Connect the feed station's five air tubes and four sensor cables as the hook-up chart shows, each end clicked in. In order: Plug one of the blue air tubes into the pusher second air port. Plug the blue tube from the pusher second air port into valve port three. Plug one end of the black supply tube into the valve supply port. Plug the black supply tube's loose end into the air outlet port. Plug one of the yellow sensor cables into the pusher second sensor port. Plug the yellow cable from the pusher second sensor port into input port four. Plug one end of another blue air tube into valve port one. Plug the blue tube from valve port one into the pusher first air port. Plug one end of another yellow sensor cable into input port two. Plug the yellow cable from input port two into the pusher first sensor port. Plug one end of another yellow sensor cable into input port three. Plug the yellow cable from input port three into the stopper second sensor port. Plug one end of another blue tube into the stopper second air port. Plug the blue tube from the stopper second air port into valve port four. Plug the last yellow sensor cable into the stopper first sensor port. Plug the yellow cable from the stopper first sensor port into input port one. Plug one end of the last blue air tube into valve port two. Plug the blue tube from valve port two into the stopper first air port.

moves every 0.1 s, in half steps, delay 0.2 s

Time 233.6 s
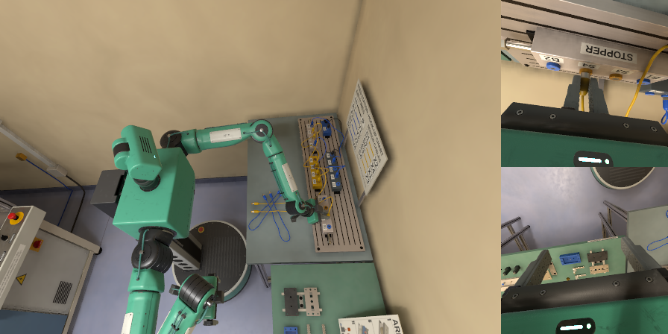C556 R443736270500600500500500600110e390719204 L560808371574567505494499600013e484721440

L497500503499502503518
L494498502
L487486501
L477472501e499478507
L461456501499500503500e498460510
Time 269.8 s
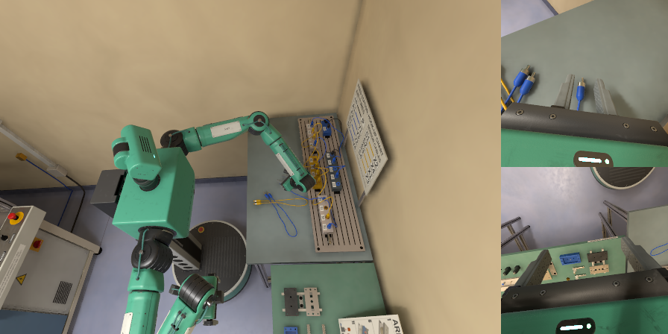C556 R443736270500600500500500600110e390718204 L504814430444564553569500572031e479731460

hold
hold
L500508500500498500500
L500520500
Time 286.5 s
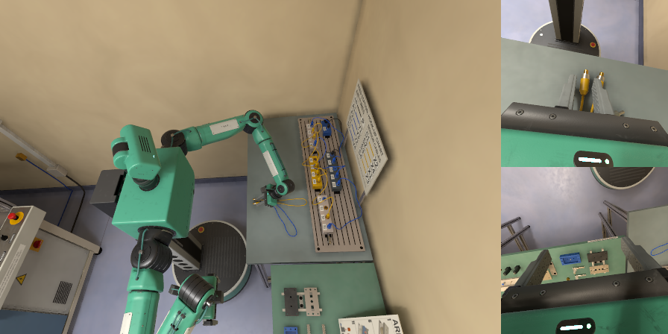C556 R443736270500600500500500600110e390718204 L471821399429570498497500600025e471742475

hold
hold
hold
L498516505501500497500
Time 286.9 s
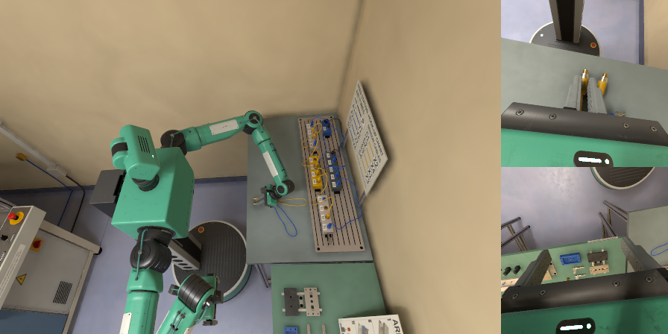C556 R443736270500600500500500600110e390718204 L471822399429570498498501600010e471743474

hold
hold
L498508505501500497514
L498498505501500497520
L498482505
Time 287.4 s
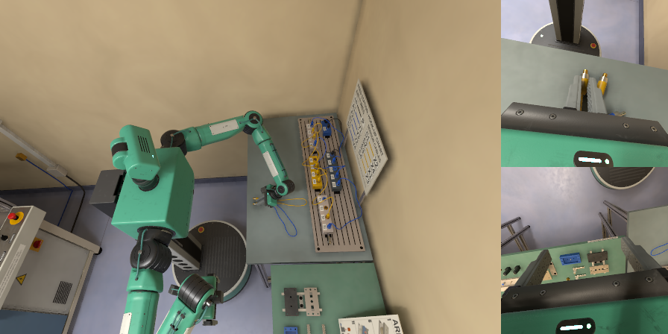C556 R443736270500600500500500600110e390718204 L471822399429570498498501600010e471743474

L497466503
L496468502
L498478501
L498488501
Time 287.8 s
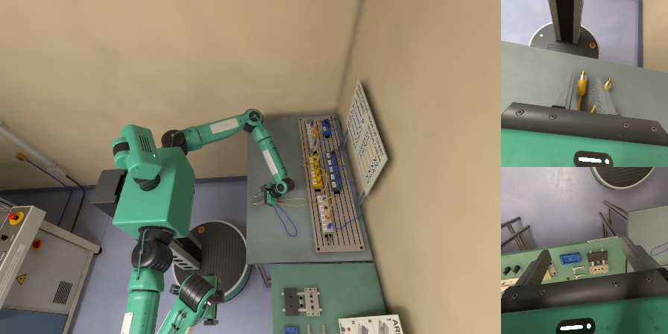C556 R444736270500600500500500600110e390718204 L471818400429571498498500600030e471741476

hold
hold
hold
L499486503
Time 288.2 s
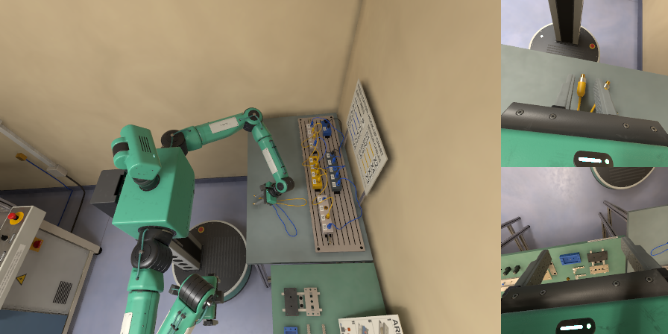C556 R443736270500600500500500600110e390718204 L471816399429571498498500600030e471740477

L497478503
hold
L495502504
L497514503
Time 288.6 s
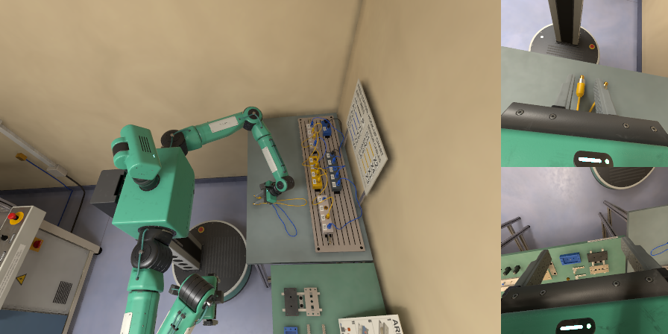C556 R443736270500600500500500600110e390718204 L471813400429571498498500600030e471738477

L499520503
L498514501
hold
hold
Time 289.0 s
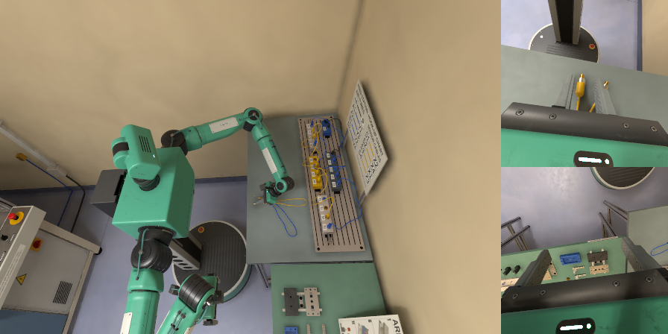C556 R443736270500600500500500600110e390718204 L470816400429571498498500600030e471740477

hold
L497508499500500500497e505500491
L498518496
L498524494
L498524496
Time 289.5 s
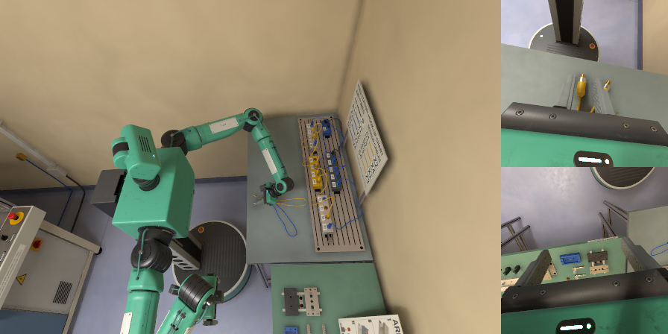C556 R443736270500600500500500600110e390718204 L470818399429571498498500600027e471740476

L498522501
L499518503
L498512501
L498504501
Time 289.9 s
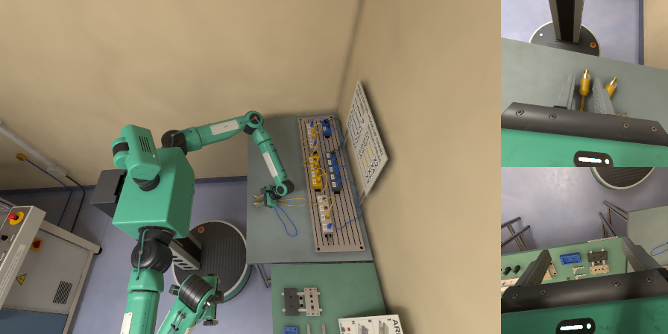C556 R443736270500600500500500600110e390718204 L470823399429570498498500600027e471743474

hold
L499498503499498498473
hold
L498498501500500500500
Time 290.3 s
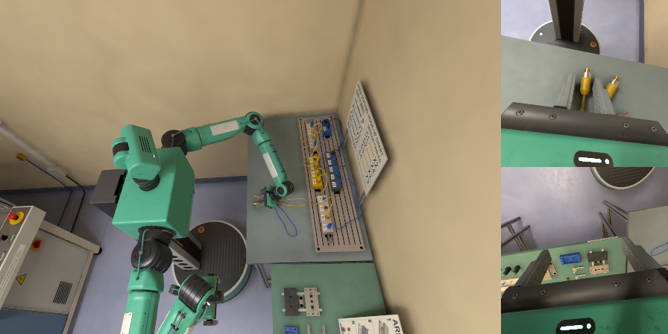C556 R443736270500600500500500600110e390718204 L470824398429571498498500600027e471744474

hold
hold
hold
L497500503
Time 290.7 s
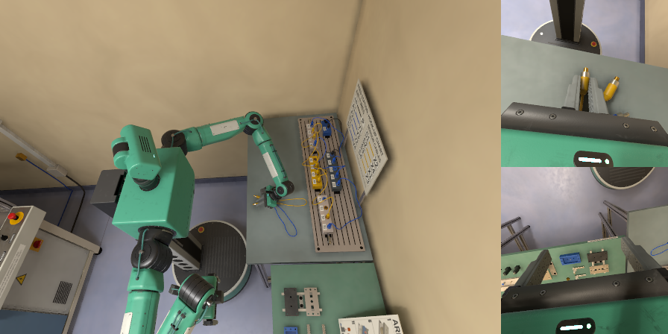C556 R443736270500600500500500600110e390718204 L470824398429571498497500600013e471744474

hold
hold
hold
L501484502499500498500
L501466502500500496500
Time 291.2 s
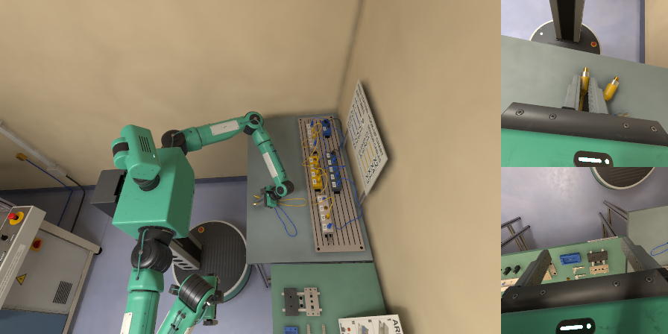C556 R443736270500600500500500600110e390718204 L470824399429571498497500600013e471744474

L505448502501500493500
L510434504500500489500e502452514
L518418506499502483500
L524408505501502476500
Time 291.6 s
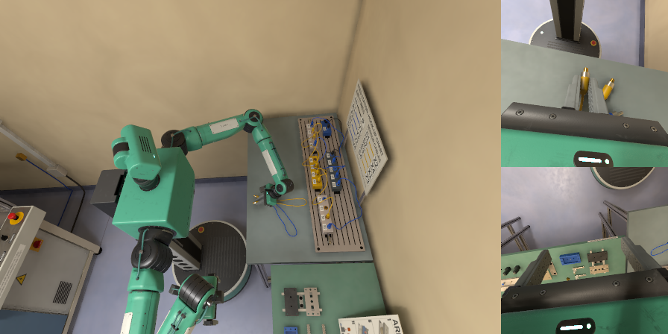C556 R443736270500600500500500600110e390718204 L471818399431573498497500600013e471740476

L528404506501502471500
L533402506500502468500e492426523
L534400508501502465500e486424523
L536400509501502465500e484428519
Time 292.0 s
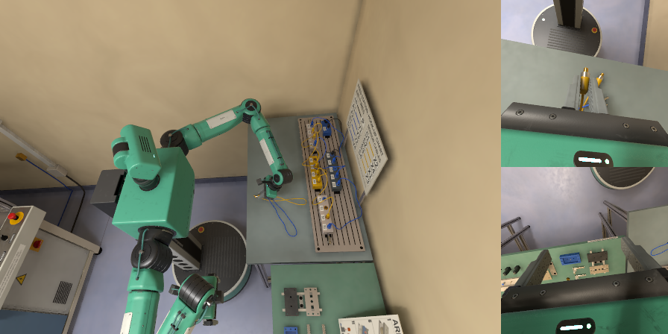C556 R443736270500600500500500600110e390718204 L476799399445583499498500600013e470726481

L536400509501502465500e483432516
L535398507501502465500e481436517
L532398509500502463500e478440515
L530398509500502463500e476438514
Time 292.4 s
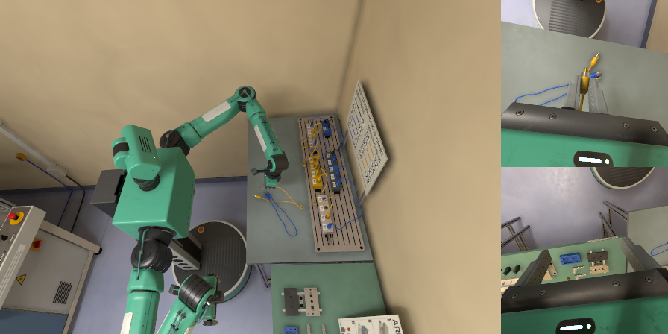C556 R443736270500600500500500600110e390719204 L484778401468595500500500600013e467710486

L524396512500502463500e471438514
L518396512500502463500
L510396513500502463500
L506394515500502463500
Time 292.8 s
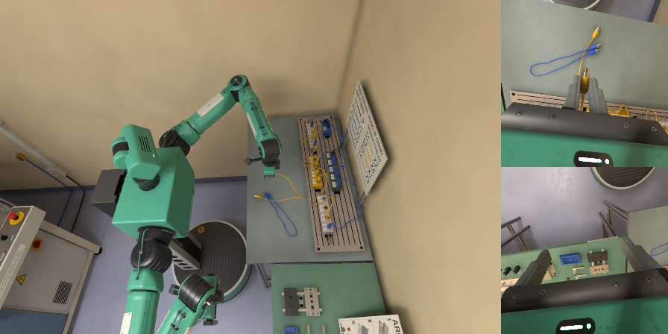C556 R443736270500600500500500600110e390718204 L491756402495600500501500600013e461697489

L502394516500502463500e460452519
L500396515500502463500e460454519
L500396515500502463500e460460519
L502396514498504464500e459464517
